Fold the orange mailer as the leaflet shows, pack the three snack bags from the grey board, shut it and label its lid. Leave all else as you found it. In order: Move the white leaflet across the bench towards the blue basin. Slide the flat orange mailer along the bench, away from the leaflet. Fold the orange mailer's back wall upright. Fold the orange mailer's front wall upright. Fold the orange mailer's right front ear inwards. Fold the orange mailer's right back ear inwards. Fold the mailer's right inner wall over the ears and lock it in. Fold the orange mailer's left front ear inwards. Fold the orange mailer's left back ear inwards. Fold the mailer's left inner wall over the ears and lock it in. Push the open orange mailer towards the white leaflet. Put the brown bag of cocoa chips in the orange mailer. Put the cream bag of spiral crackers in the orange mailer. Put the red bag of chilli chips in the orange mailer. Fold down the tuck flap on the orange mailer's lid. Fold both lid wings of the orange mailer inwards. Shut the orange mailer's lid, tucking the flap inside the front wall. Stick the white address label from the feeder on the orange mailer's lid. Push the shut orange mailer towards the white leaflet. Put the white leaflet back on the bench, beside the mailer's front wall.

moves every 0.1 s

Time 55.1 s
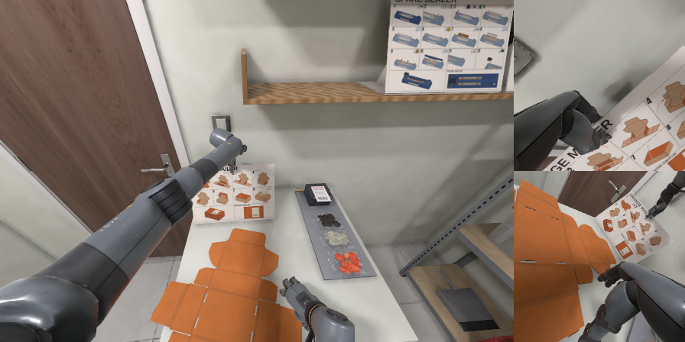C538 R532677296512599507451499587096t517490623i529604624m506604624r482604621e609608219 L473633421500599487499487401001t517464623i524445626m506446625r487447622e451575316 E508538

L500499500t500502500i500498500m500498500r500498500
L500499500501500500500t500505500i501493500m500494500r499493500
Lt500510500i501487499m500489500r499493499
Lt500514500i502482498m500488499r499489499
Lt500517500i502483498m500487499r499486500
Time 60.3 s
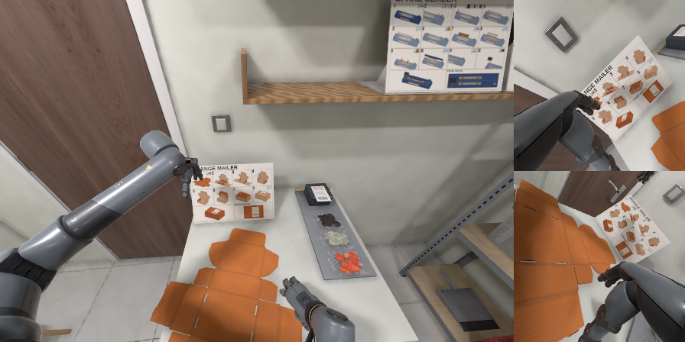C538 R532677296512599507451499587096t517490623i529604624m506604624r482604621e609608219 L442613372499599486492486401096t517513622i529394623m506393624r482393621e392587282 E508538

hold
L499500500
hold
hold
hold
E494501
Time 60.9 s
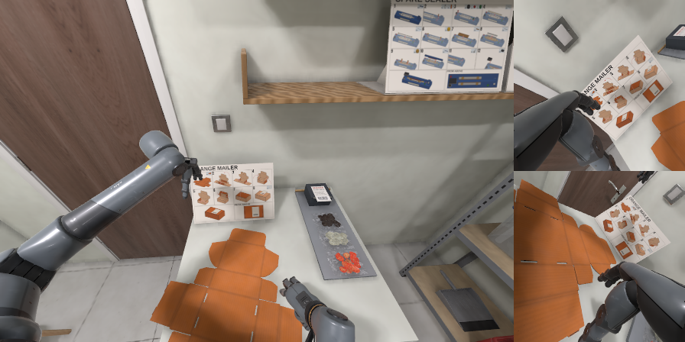C538 R532677296512599507451499587096t517490623i529604624m506604624r482604621e609608219 L441613372499599486492486401096t517513622i529394623m506393624r482393621e392587281 E508538

E476505
E449511
E418518
E389524
E365529
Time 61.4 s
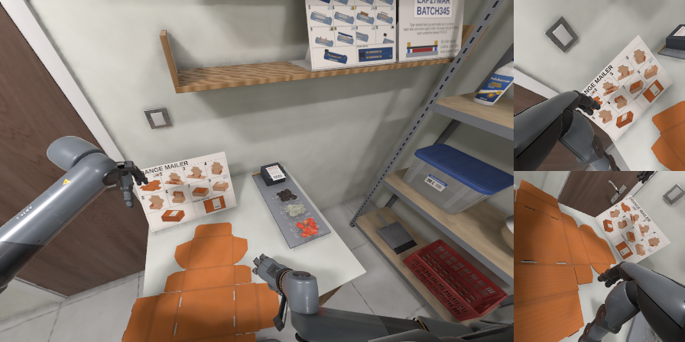C543 R506676303508599511423499564096t517490623i529604624m506604624r482604621e605606259 L393611341504599487528486405096t517513622i529394623m506393624r482393621e380585239 E487543

E347533
E338535
E338535
E345534
E361530
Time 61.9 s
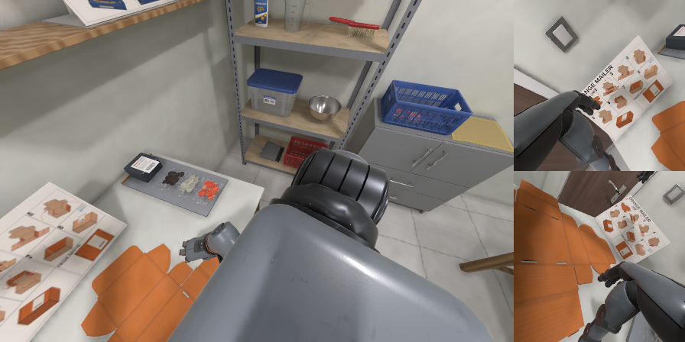C553 R448672285497599514401499484096t517490623i529604624m506604624r482604621e547602330 L346607225513599494590486459096t517513622i529394623m506393624r482393621e414582148 E438553

E384526
E413519
E447512
hold
hold
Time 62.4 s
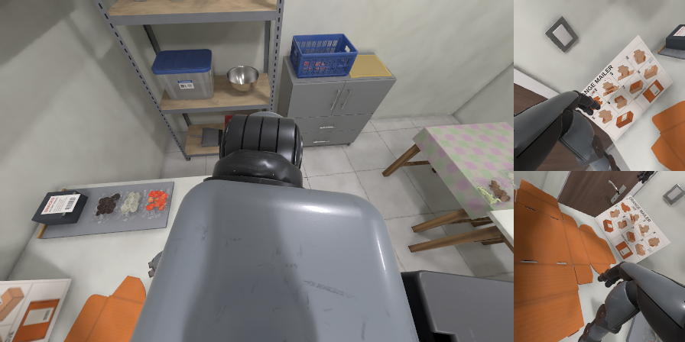C558 R432670263492599511414499449096t517490623i529604624m506604624r482604621e507601341 L359606169514599499599486495096t517513622i529394623m506393624r482393621e451580123 E416558

hold
hold
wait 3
E510499
E532497
E563494
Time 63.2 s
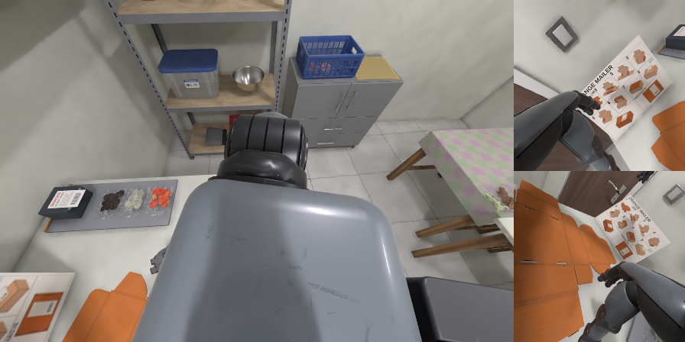C558 R434671267493599512411499454096t517490623i529604624m506604624r482604621e514601340 L355606179514599498598486488096t517513622i529394623m506393624r482393621e444580126 E420558

E595491
E622488
E643486
E656485
E659485
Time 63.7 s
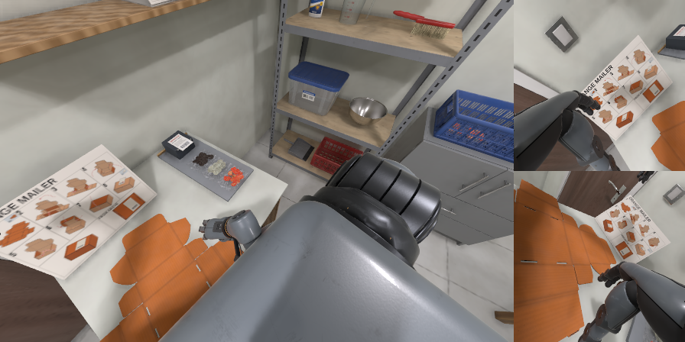C554 R472672300502599514403499522096t517490623i529604624m506604624r482604621e580602305 L354607283510599490568486428096t517513622i529394623m506393624r482393621e389582186 E460554

E652486
E637487
E613489
E583492
E549495
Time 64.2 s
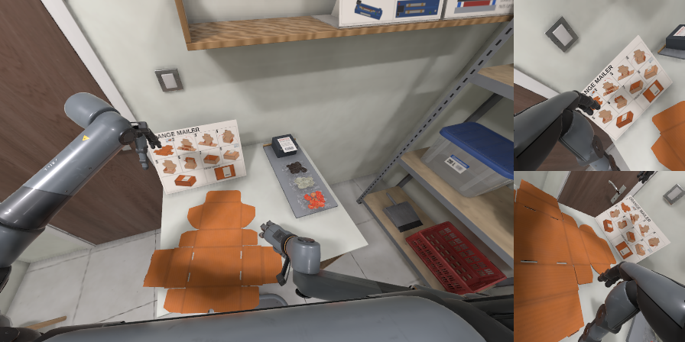C550 R519673303510599509436499576096t517490623i529604624m506604624r482604621e608603242 L415608360502599486511486402096t517513622i529394623m506393624r482393621e384583262 E497550

hold
hold
hold
hold
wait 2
B499500501
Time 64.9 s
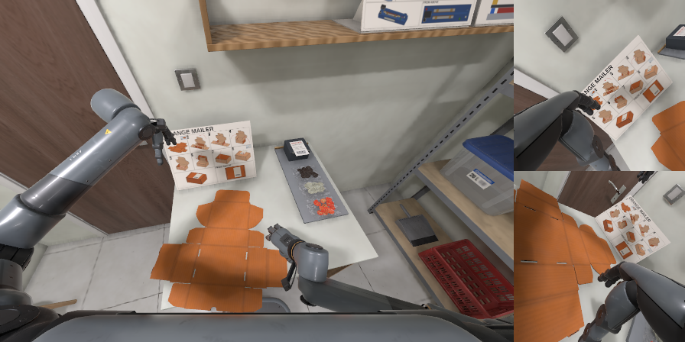C550 R523673302511599509439499580096t517490623i529604624m506604624r482604621e609603236 L422608364501599486506486401096t517513622i529394623m506393624r482393621e385583268 E500550

B491500509
B476499524
L499498496 B461499540
R498497494 L497496491 B451498550
B449498551
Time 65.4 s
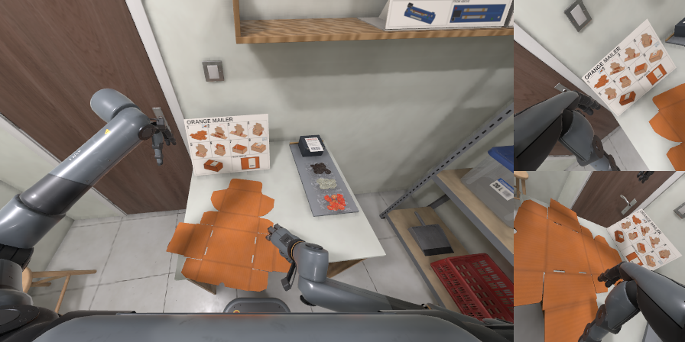C550 R523673302511599509439499580096t517490623i529604624m506604624r482604621e610603237 L421608364501599486506486401096t517513622i529394623m506393624r482393621e387583273 E500550

B454498547
B465499533
B482500515
R503503506 L504503508 B491500501
B484500497
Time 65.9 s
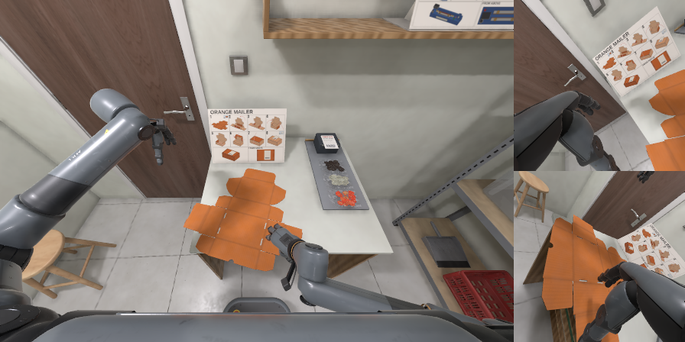C550 R523673301511599509439499580096t517490623i529604624m506604624r482604621e609603236 L422608364501599486506486401096t517513622i529394623m506393624r482393621e385583267 E500550

B469500498
B456500500
B447500501
R500497490 B441500501
B440500500
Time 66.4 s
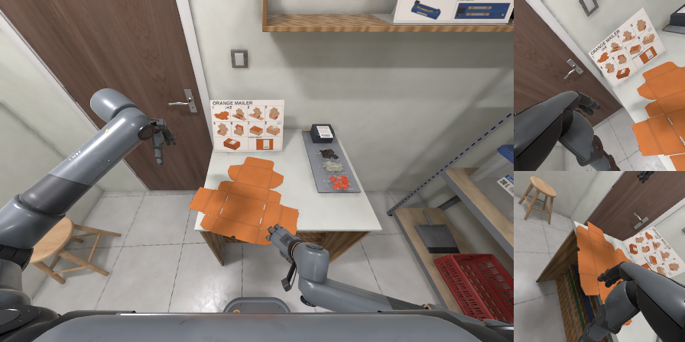C550 R523673302511599509439499580096t517490623i529604624m506604624r482604621e609604242 L422608365501599487506487401096t517513622i529394623m506393624r482393621e386583273 E500550

B445500500
B453500500
B465500500
B479500500
hold
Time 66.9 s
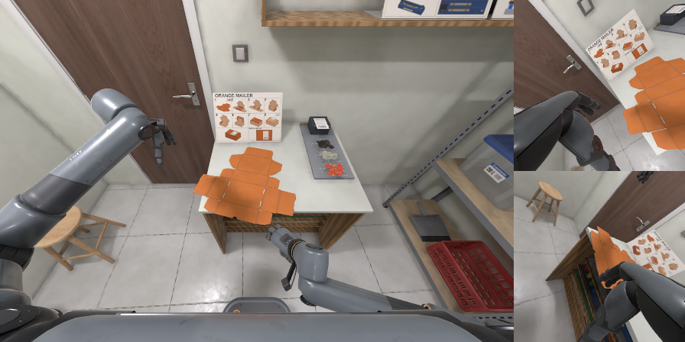C550 R523673303511599510439499580096t517490623i529604624m506604624r482604621e609604239 L422608365501599487506487401096t517513622i529394623m506393624r482393621e386583270 E500550

hold
hold
hold
hold
hold
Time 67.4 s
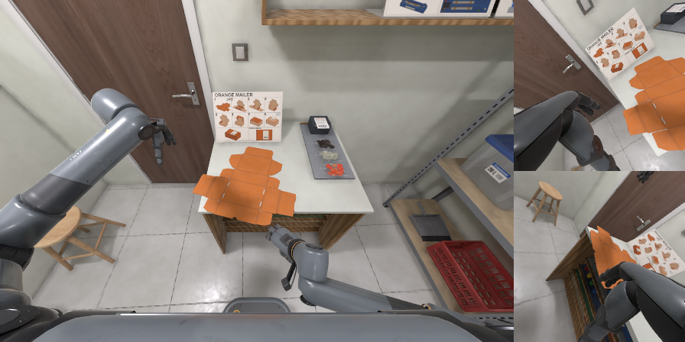C550 R523673302511599509439499580096t517490623i529604624m506604624r482604621e609603236 L422608364501599486506486401096t517513622i529394623m506393624r482393621e386583268 E500550

hold
hold
hold
hold
Li500499500
